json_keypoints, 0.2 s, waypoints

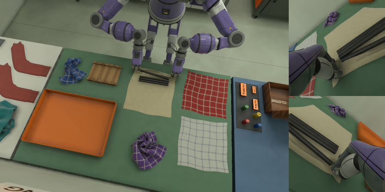R 408 -113 14, 3 0 -100, 100 0 3, 0, tips 15 44 123, 22 49 125, 6 45 124, -13 47 122. L 414 125 15, 4 0 -100, -100 0 -4, 0, tips 14 -45 124, 22 -49 125, 4 -47 125, -12 -47 122. Base. Camera 992 16 971, -37 -5 -93, -18 98 2
{"right": {"points": [404.0, -113.5, 134.2, 398.1, -113.4, 13.9, 418.1, -113.4, 14.6], "thumb": [14.6, 44.2, 123.0], "index": [21.9, 48.5, 125.1], "middle": [5.6, 44.7, 124.3], "ring": [-12.9, 46.5, 121.9]}, "left": {"points": [409.3, 124.9, 135.0, 404.4, 125.2, 14.6, 424.4, 125.1, 15.5], "thumb": [13.8, -45.1, 124.5], "index": [21.8, -49.0, 125.2], "middle": [4.5, -46.6, 125.3], "ring": [-12.4, -46.7, 122.0]}, "base": [0.0, 0.0, 0.000]}

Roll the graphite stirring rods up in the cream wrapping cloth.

{"right": {"points": [404.3, -113.3, 133.1, 398.2, -113.4, 12.8, 418.2, -113.4, 13.4], "thumb": [19.0, 74.4, 106.2], "index": [18.6, 27.4, 113.7], "middle": [4.8, 36.4, 119.3], "ring": [-12.8, 47.3, 121.8]}, "left": {"points": [409.4, 125.5, 131.7, 404.0, 125.8, 11.4, 424.3, 125.7, 12.2], "thumb": [19.1, -79.9, 106.1], "index": [18.3, -27.7, 114.8], "middle": [5.0, -36.4, 119.7], "ring": [-12.4, -47.5, 121.9]}, "base": [0.0, 0.1, 0.000]}
